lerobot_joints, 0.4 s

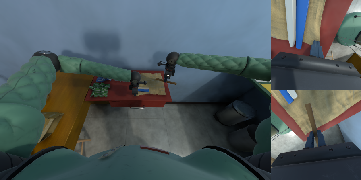R joints 82 56 -97 115 80 -80 -8, 682 -260 872, -1 0 -100, 94 -35 0, 13. L joints 81 29 -108 114 72 -73 -2, 603 1 773, 0 0 -100, -100 1 0, 0. Torso joints 682. Base. Head 0 52. Camera 139 -3 1433, 61 0 -79, 0 -100 0
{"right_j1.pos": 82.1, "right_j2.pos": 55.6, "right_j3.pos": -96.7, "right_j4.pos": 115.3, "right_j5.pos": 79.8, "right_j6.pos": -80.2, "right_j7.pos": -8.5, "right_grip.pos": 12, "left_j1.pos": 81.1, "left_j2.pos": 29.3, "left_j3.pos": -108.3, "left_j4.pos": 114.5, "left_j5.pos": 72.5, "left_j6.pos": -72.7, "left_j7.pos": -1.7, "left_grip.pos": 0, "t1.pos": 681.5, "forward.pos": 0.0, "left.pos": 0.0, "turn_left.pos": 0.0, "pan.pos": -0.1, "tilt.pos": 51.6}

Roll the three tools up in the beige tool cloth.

{"right_j1.pos": 82.1, "right_j2.pos": 55.6, "right_j3.pos": -96.7, "right_j4.pos": 115.4, "right_j5.pos": 79.8, "right_j6.pos": -80.2, "right_j7.pos": -8.5, "right_grip.pos": 7, "left_j1.pos": 82.3, "left_j2.pos": 30.1, "left_j3.pos": -106.9, "left_j4.pos": 115.9, "left_j5.pos": 74.2, "left_j6.pos": -74.3, "left_j7.pos": 0.5, "left_grip.pos": 14, "t1.pos": 681.5, "forward.pos": 0.0, "left.pos": 0.0, "turn_left.pos": 0.0, "pan.pos": 0.1, "tilt.pos": 51.5}
